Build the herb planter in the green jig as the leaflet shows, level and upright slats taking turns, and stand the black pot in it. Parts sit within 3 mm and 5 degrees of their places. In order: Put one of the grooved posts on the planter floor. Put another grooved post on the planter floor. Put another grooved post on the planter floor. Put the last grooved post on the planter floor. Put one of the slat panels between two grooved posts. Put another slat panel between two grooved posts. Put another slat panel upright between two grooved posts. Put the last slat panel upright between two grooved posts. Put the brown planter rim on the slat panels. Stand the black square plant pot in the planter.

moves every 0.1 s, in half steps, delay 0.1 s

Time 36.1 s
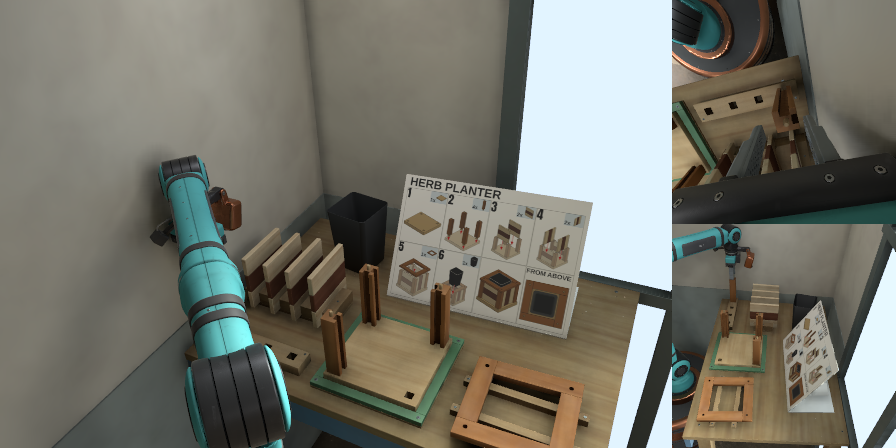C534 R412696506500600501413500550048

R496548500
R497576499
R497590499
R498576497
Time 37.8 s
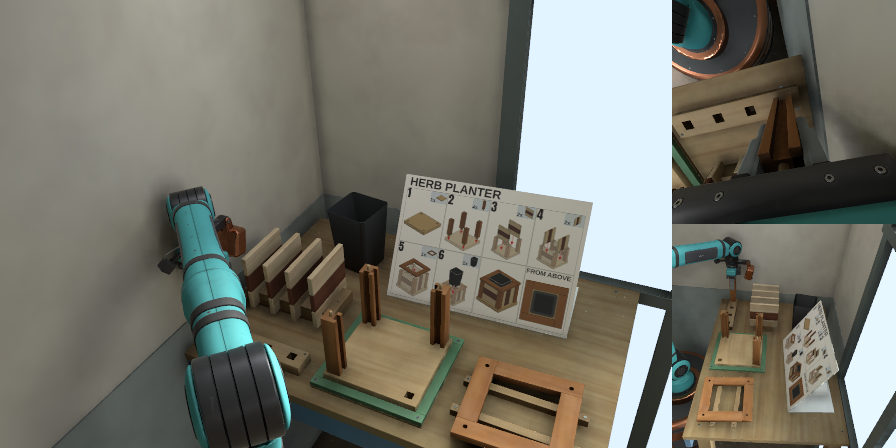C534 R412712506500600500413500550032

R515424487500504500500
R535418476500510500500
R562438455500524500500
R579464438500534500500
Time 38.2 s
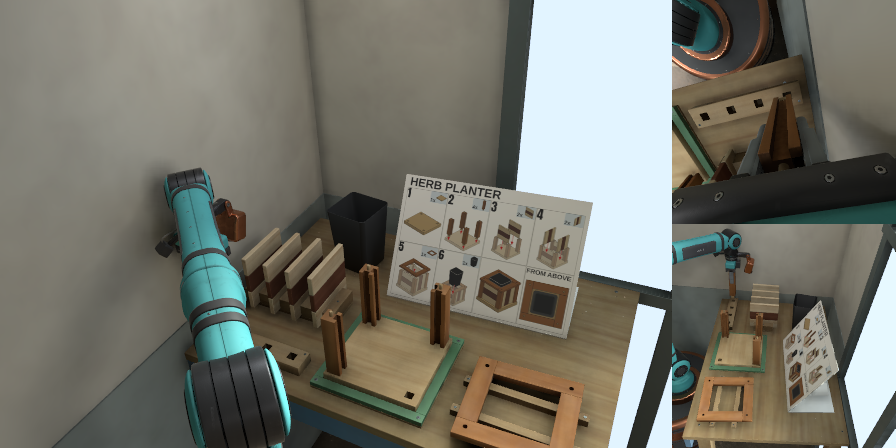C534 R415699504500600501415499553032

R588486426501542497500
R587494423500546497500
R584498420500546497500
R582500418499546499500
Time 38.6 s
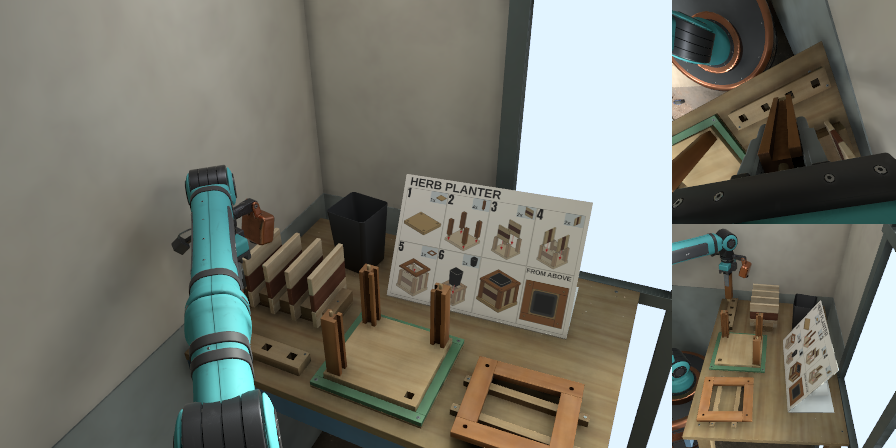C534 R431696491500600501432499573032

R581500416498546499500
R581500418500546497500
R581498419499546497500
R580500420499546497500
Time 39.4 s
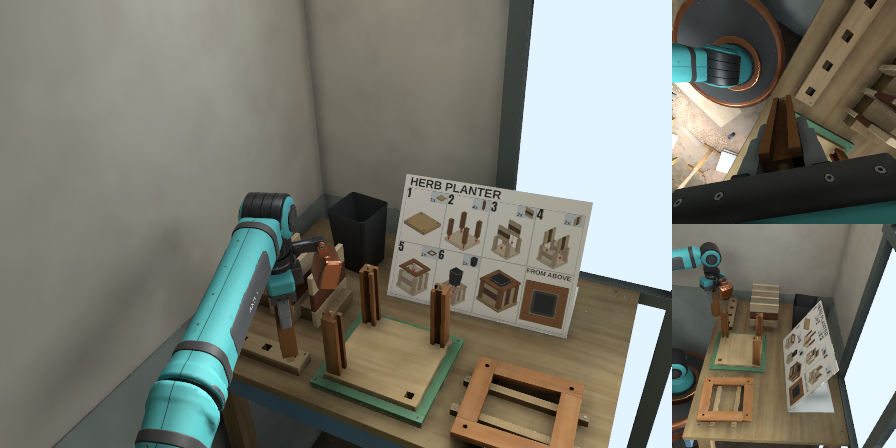C534 R460696463500600501482499598032

R575500449498538498500
R577500455498538498500
R580500459498536498500
R585500464498536498500
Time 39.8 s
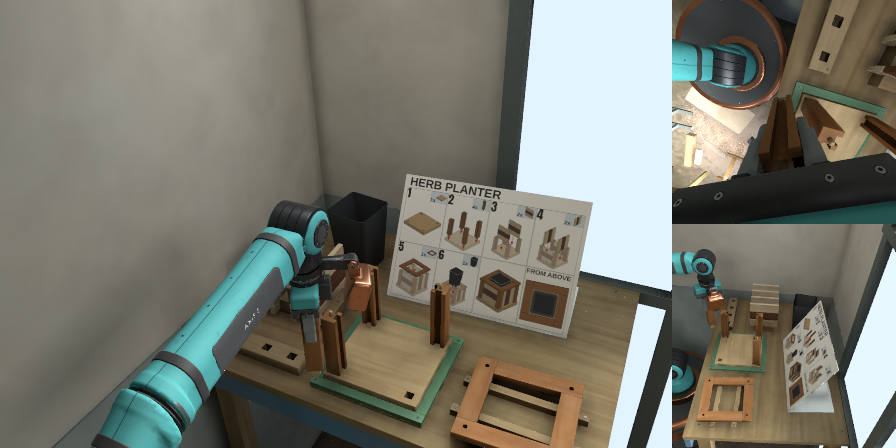C534 R474696454500600501506499600032

R592500468498538498500
R599500474498542498500
R607498483500544498500
R615500489499542496500
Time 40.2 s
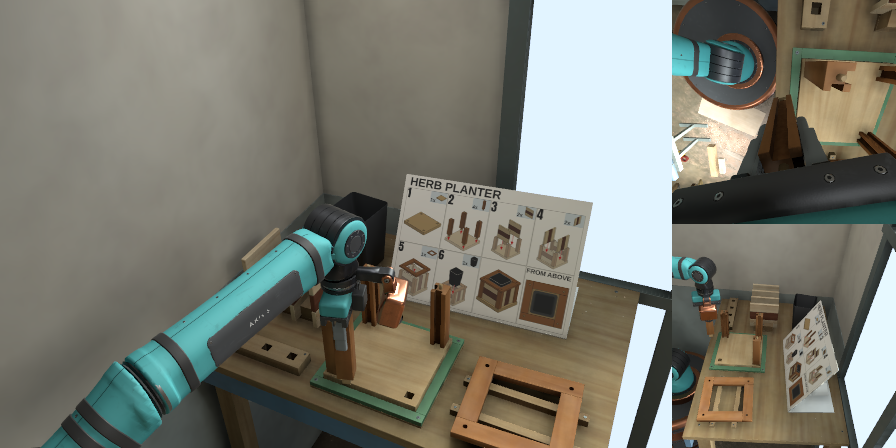C534 R490696449500600501530499596032

R621504500499536496500
R612510507497524499500
R583518510
R550522509499504498500
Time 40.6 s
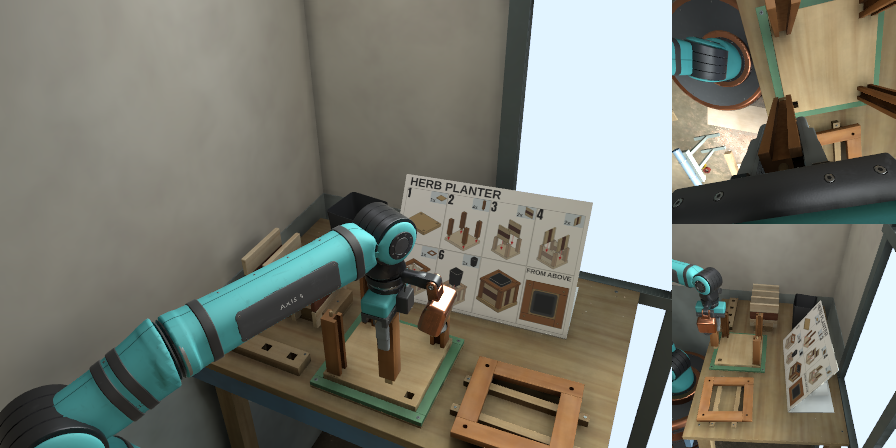C534 R510697449500600501548499588032

hold
hold
hold
hold
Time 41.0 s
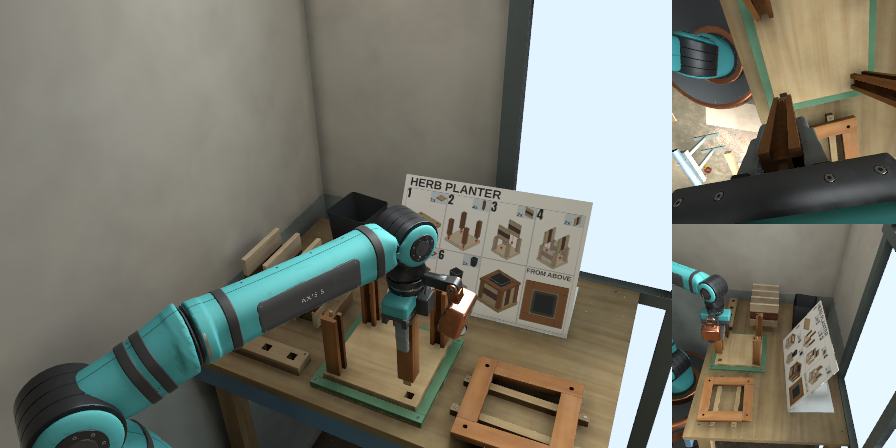C534 R514700450501600500549499587032

R499500498
R501502497
R501506497
R499510498
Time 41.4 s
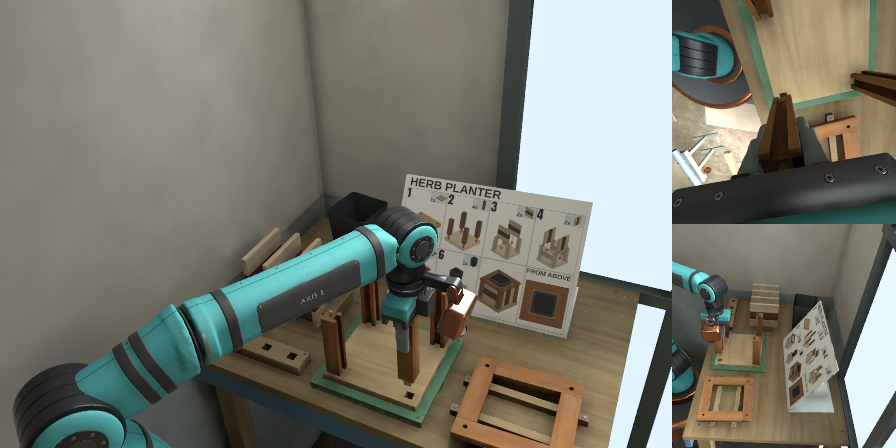C534 R515700449501600500549499587032

R499512498
R499512498
R500512500
R498512501
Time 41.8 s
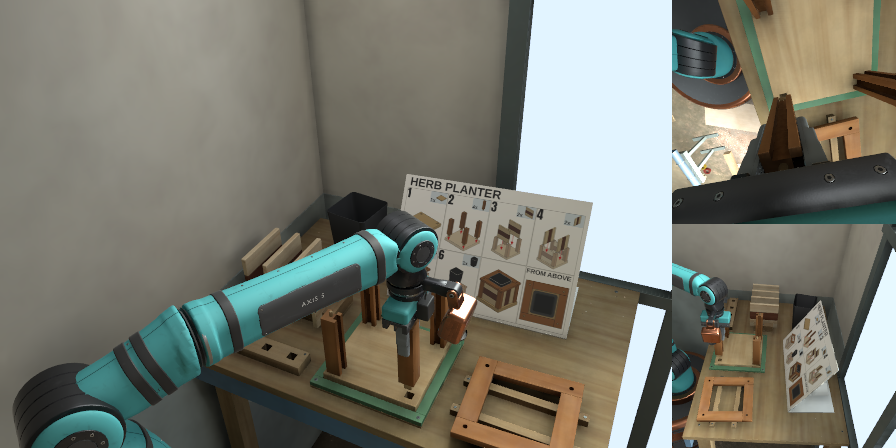C534 R515703449501600500549499587032

R498510501
R499510498
R499512498
R499512498
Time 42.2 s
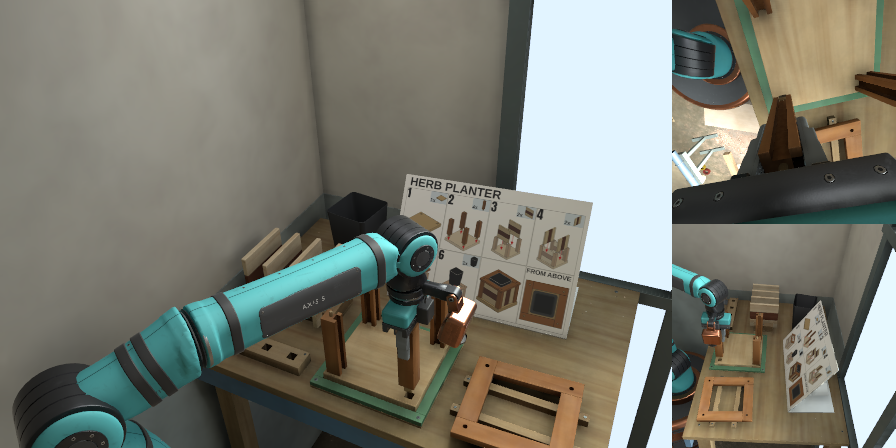C534 R515705450501600500549499587032

R499512498
R499510498
R499512498
R499512498
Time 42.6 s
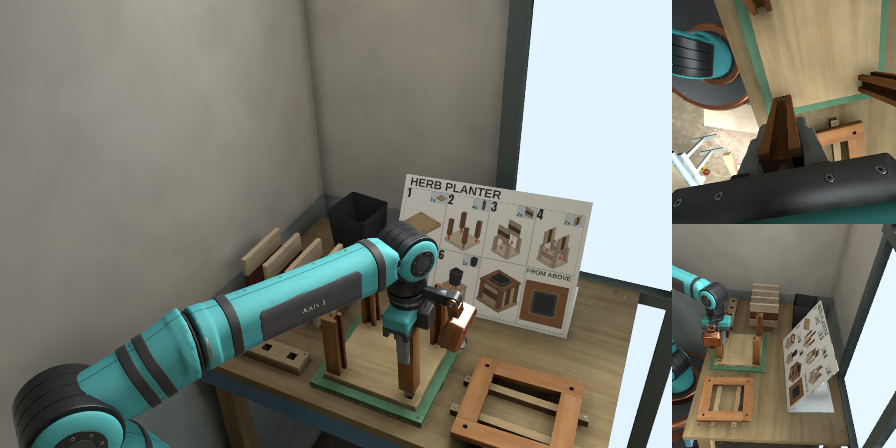C534 R515708450501600500549499587032

R499512498
R497512499
R500512500
R500512500
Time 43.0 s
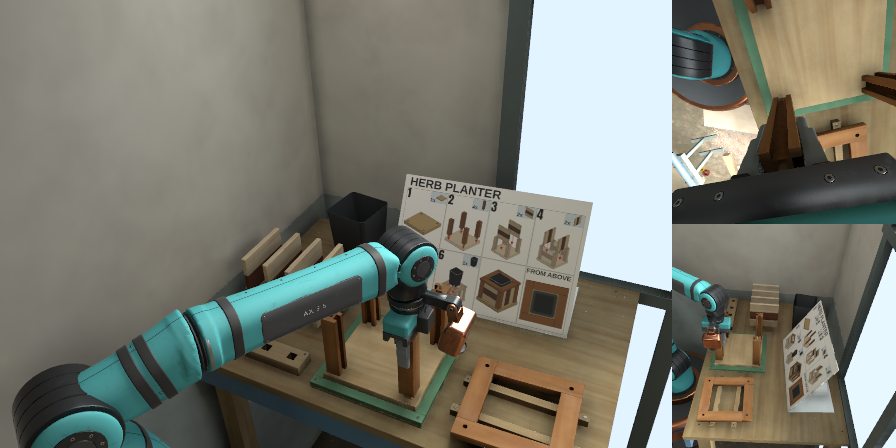C534 R515710450501600500549499587032

R500510500
R498512501
R497512499
R499512498
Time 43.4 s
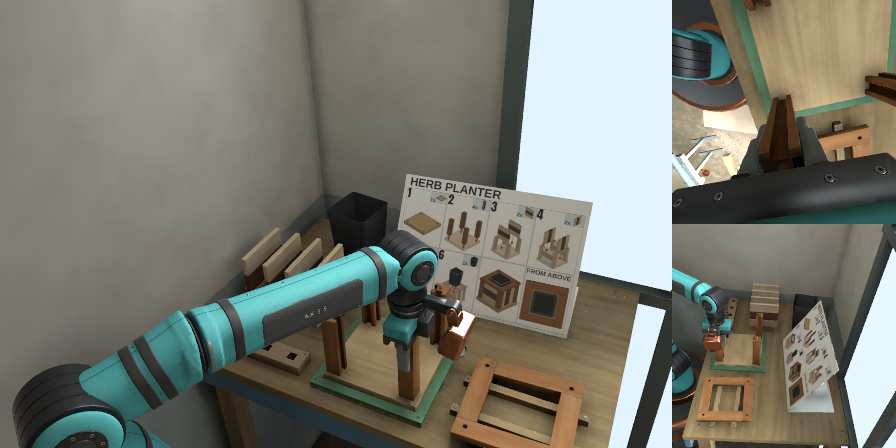C534 R515713450501600500549500587032

R499510498
R500506500
hold
hold
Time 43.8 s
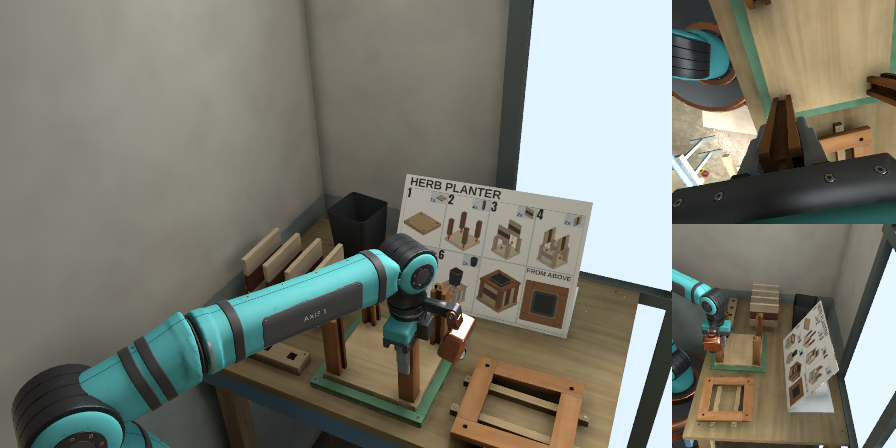C534 R515714450501600500549500587032

R499498498
hold
hold
hold
R500498500500500500516
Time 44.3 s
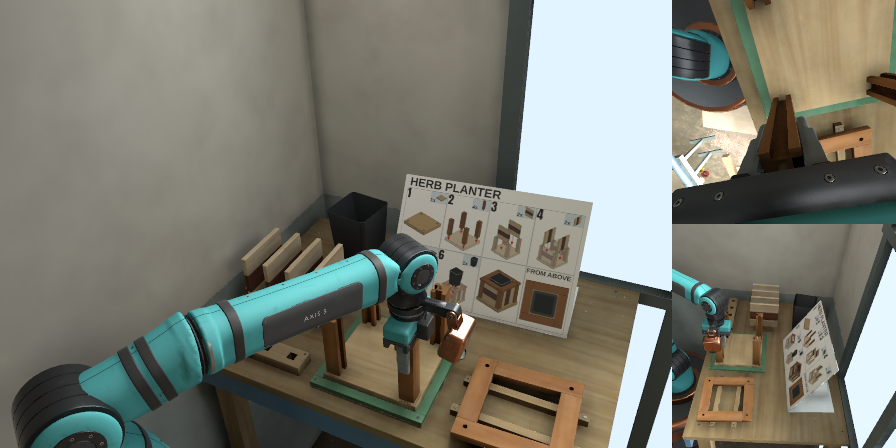C534 R515714449501600500549499587032

hold
hold
hold
hold
R497484499
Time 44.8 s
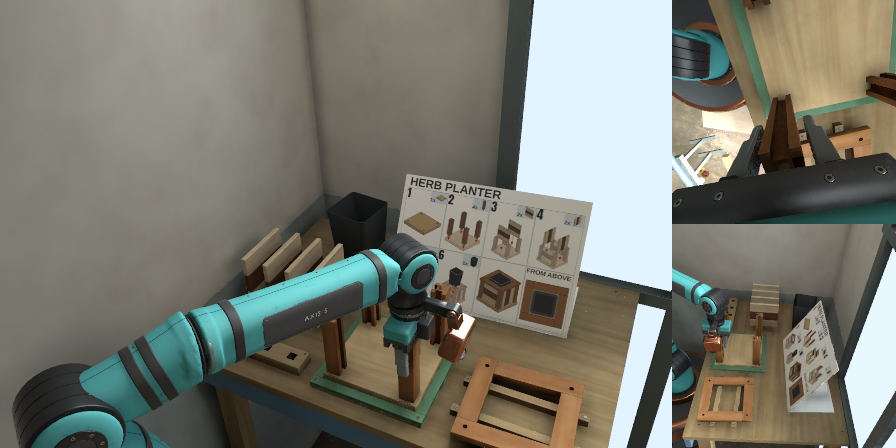C534 R515713450501600500549499587048

R497466499
R499434498
R499408498
R499390498500498500500
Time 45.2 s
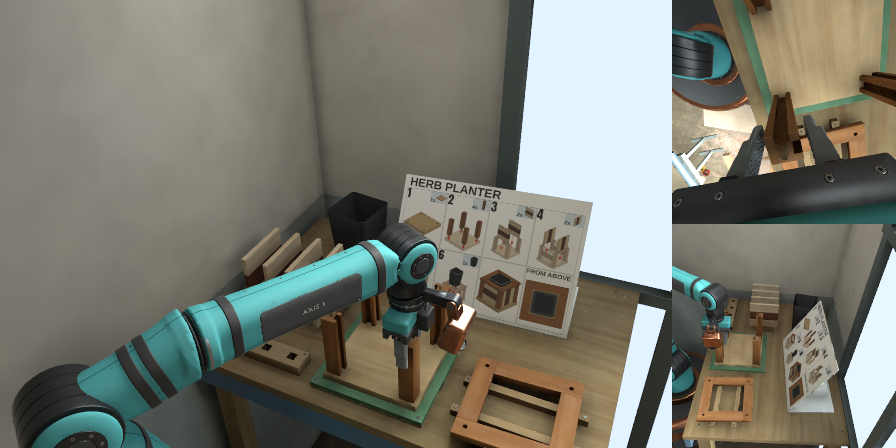C534 R515704450501600500549499587048

R499382498500492500500
R497380502500480500500
R493380508500468500500
R483398533500458500500
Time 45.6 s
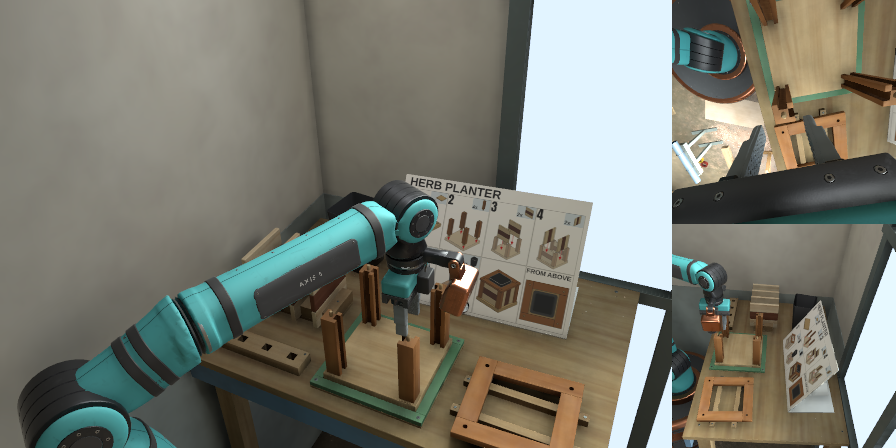C534 R514683450501600500540499592048

R472422560501454502500
R459456587499452503500
R453480600501454502486
R447494606500454500500
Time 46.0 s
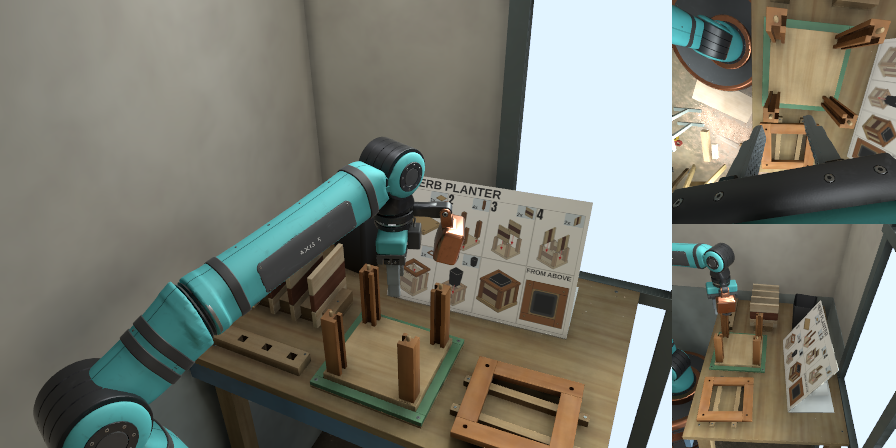C534 R508672463501600500512500599035

R446498607502454500500
R445500607500452502500
R446500607502452502500
R447500607502454502500
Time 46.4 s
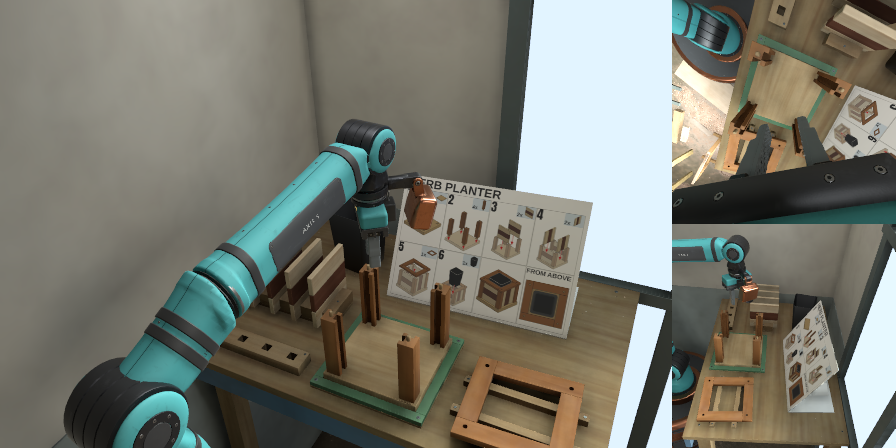C534 R499672483501600500483500599034

R447500606502454500500
R448500609502454500500
R448500607502452501500
R447500608501454503500
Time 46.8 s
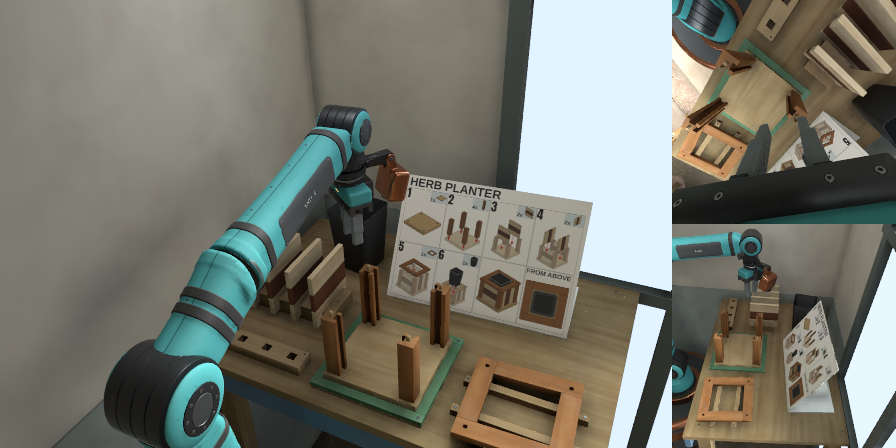C534 R490672502501600500455500590034

R446500607501454503500
R447506606502454501500
R449518601502452501500
R460550578502452501500
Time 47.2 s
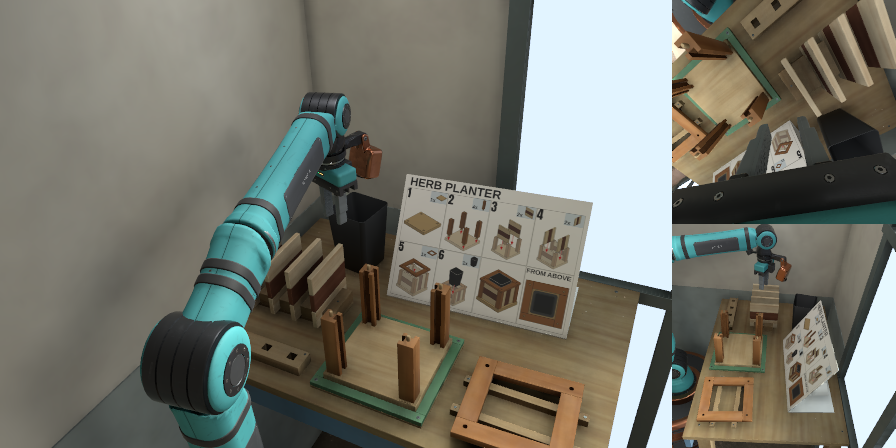C534 R481673521501600500432500573034

R475582553501454501500
R488608525501460501500
R493616508501466502500
R497600499500478500500
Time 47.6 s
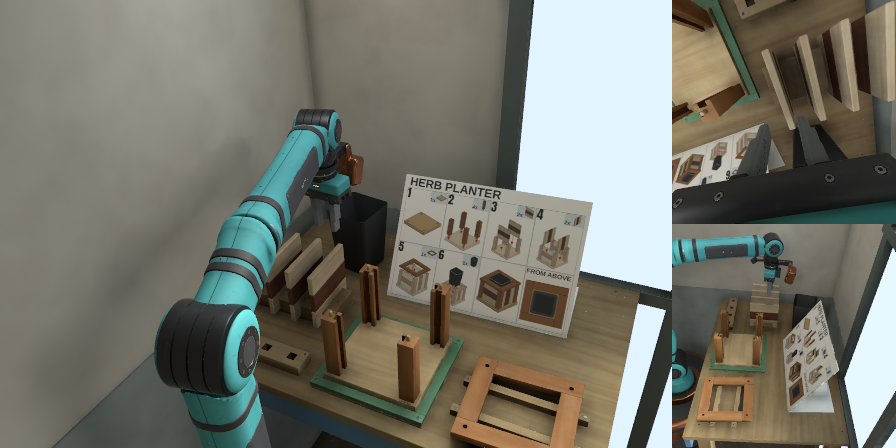C534 R478690528500600500415500553034

R499572498
R499536498
R499514498
hold
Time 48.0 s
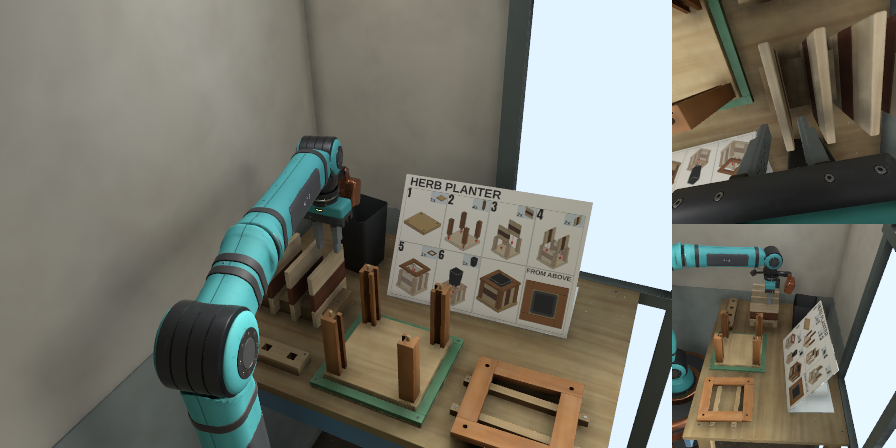C534 R478700529500600500413500549034

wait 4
R501496497
hold
hold
hold
R500520496
R499544494
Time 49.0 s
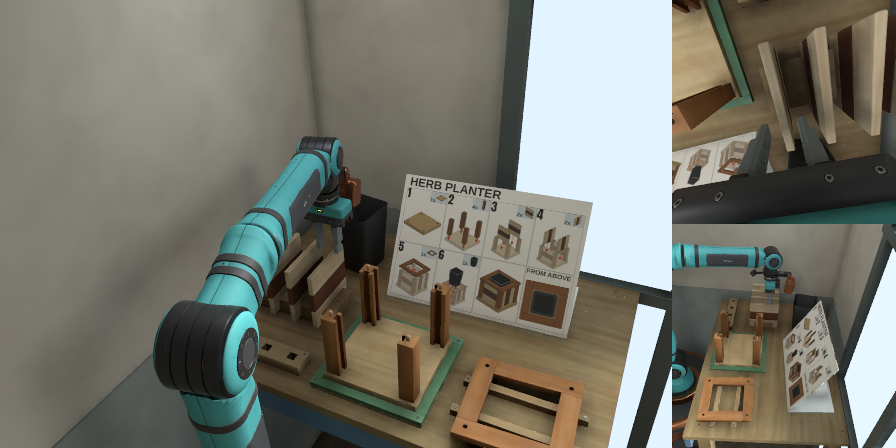C534 R478701528500600500413500549034

R500572496
R501582497
R501574497
R500552496
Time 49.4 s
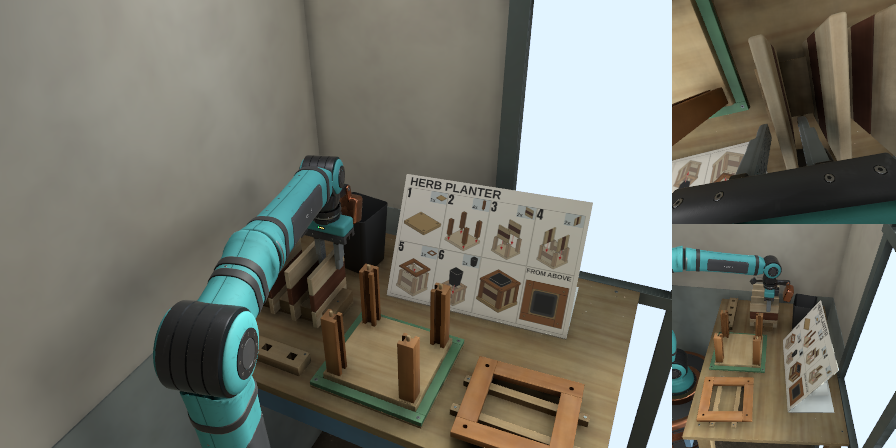C534 R478715528500600500413500549034

R498524497
R499508498
hold
R499498498500500500466
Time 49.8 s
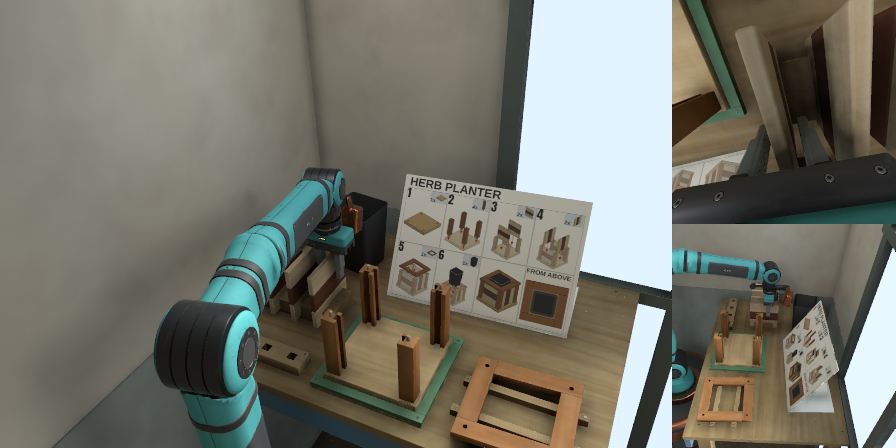C534 R478718528500600500413500549034

hold
hold
hold
R501496497
R501484497
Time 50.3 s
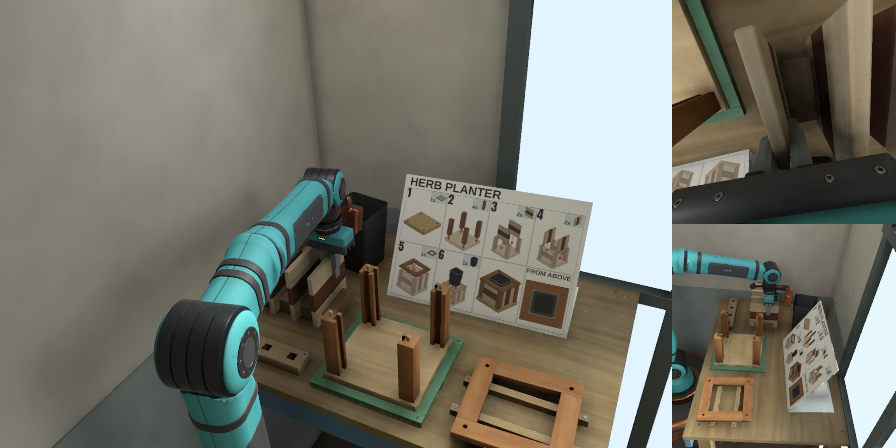C534 R478718528500600500413500549012

R501468497
R499442498
R499422498
R502400495
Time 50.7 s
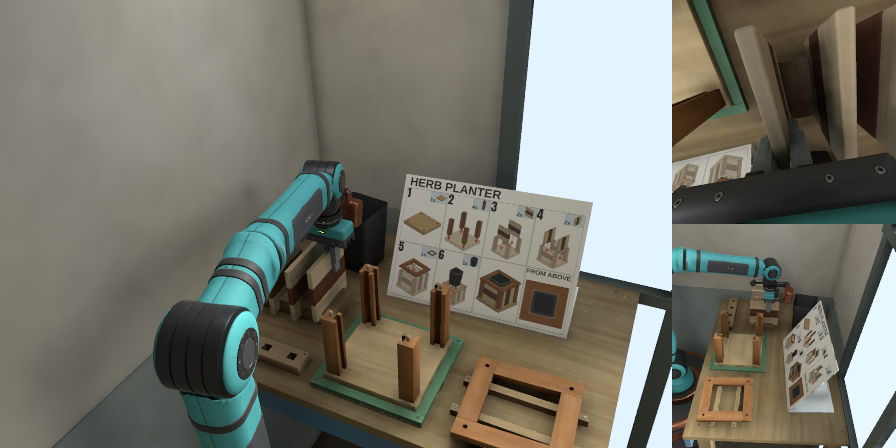C534 R478710528500600500413500549012

R505388493500502500500
R508390489500514500500
R511400487500528500500
R516416484500538500500
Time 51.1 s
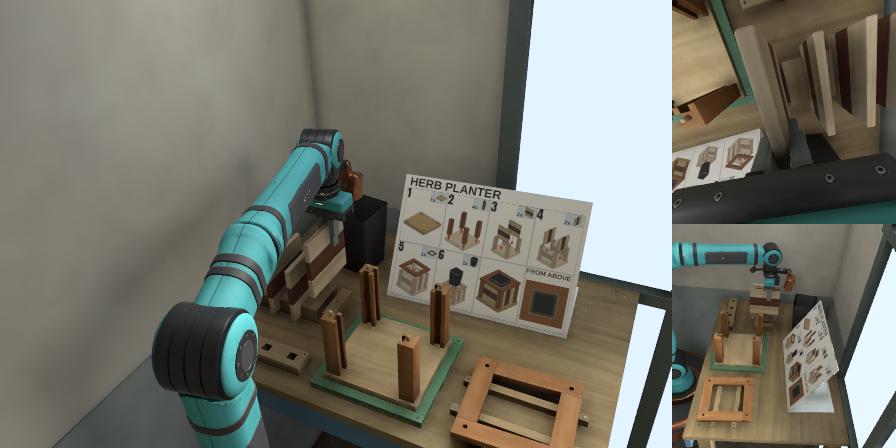C534 R479691527500600501417500556012

R518430481500542500500
R521440479500544500500
R524444476500546500500
R530446473500546500500
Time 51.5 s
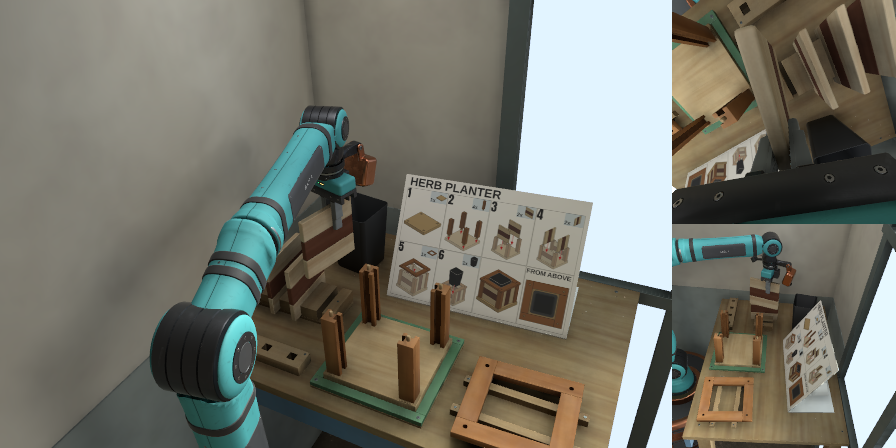C534 R483680524500600501435500576012

R534452469500544500500
R539458467500544500500
R540464463500544500500
R543472462500546500500
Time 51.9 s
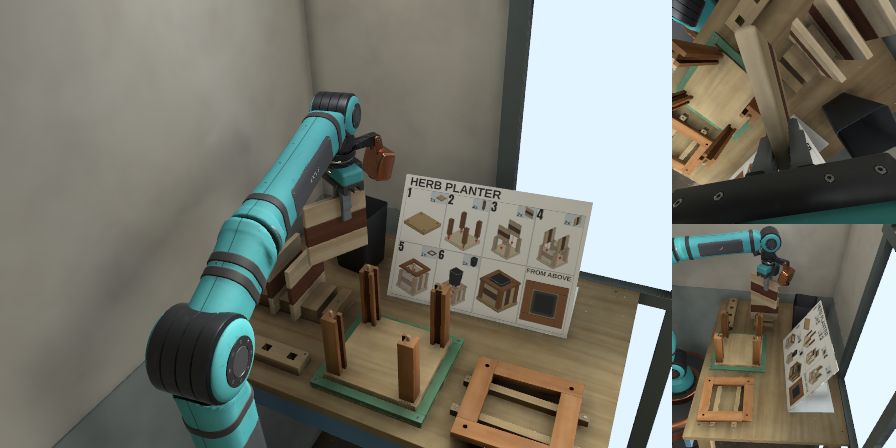C534 R490672518500600501459499591012

R547478460500546500500
R549486458498546499500
R549492458498544499500
R548496457500544500500
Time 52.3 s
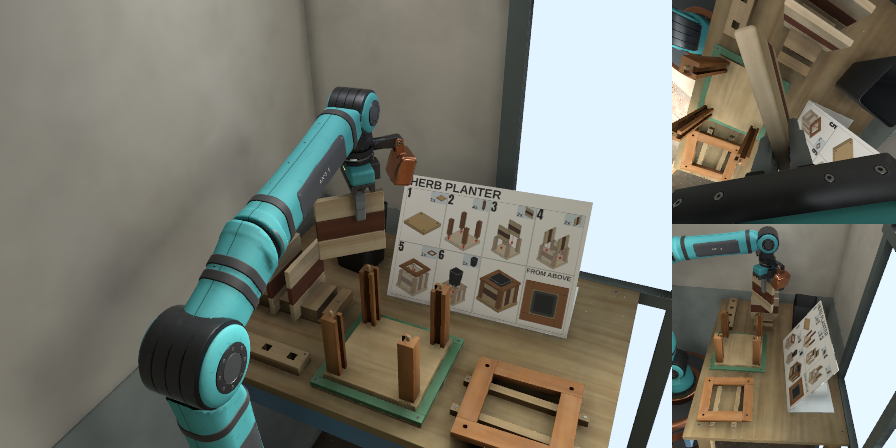C534 R498669511500600501487499599012

R548496456500544500500
R547496457500546498500
R548496458500546498500
R549498458500546498500
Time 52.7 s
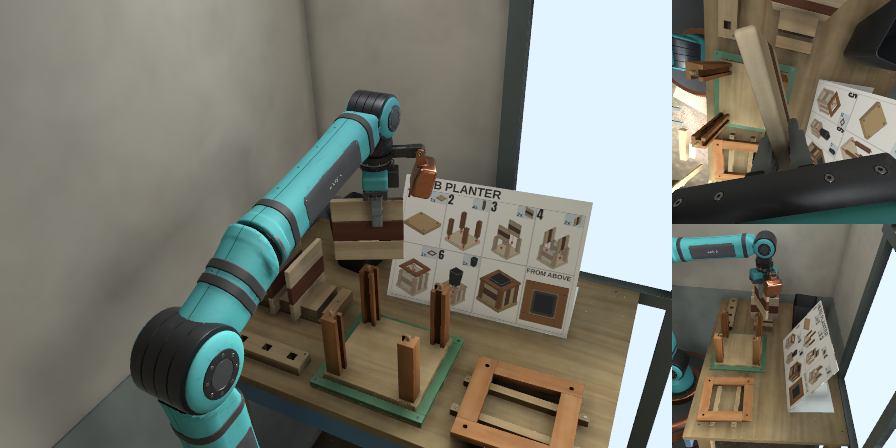C534 R507669504500600501516499599012

R550498458500544500500
R553500455500544500500
R553502454500540500500
R544510459500530500500
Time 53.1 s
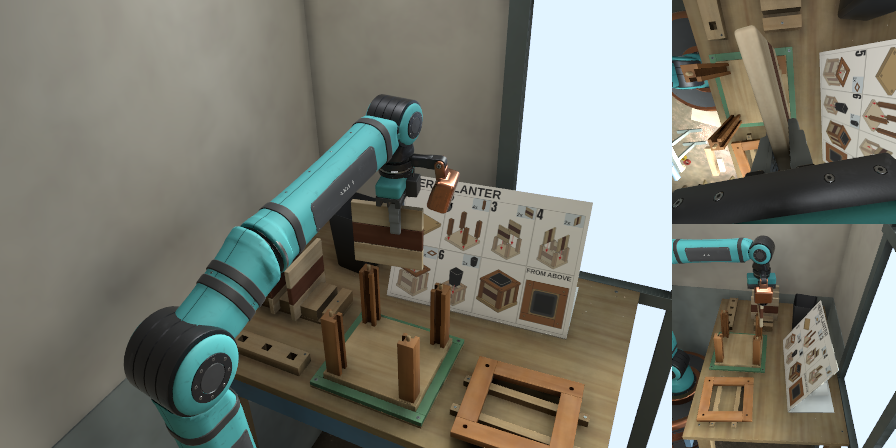C534 R517670496500600501542499591012

R533520471497516499500
R517518484
R506508494
hold
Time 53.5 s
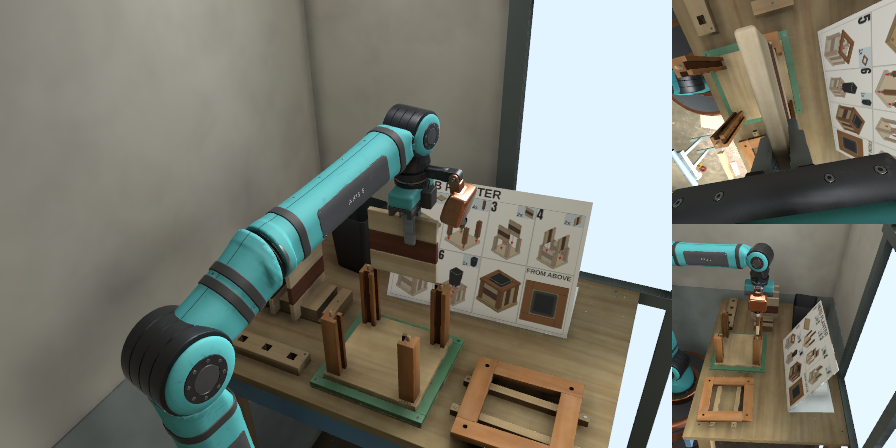C534 R521673492501600500549500587012

hold
hold
hold
hold
R497498499
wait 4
R497498499
R497500499
R497504499
R499508498
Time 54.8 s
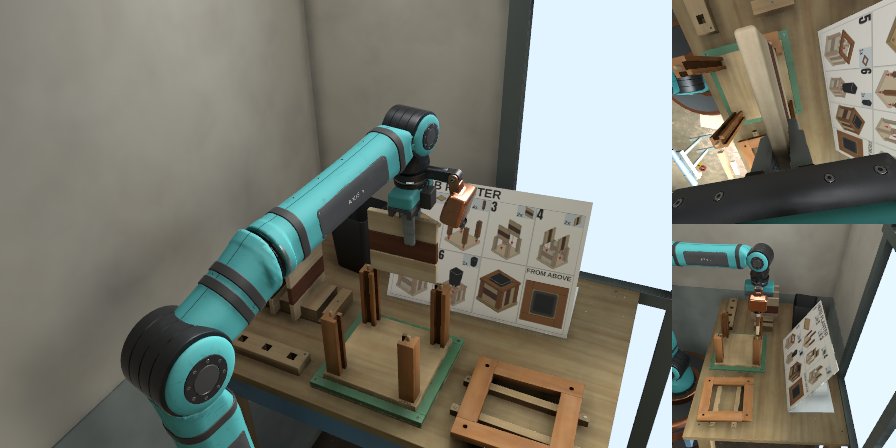C534 R521673493501600500549500587012

R499512498
R499512498
R497512499
R497510499
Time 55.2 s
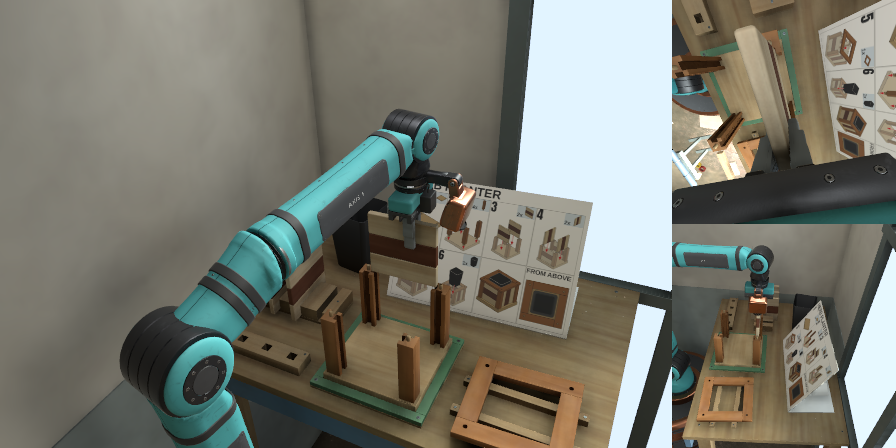C534 R521676493501600500549500587012

R499510498
R499508498
R499506498
hold
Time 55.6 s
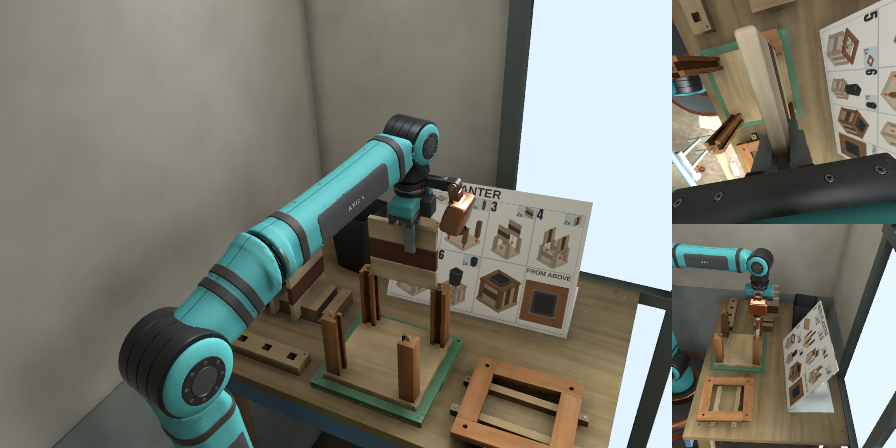C534 R521678493501600500549500587012

hold
hold
R499506498
R499518498
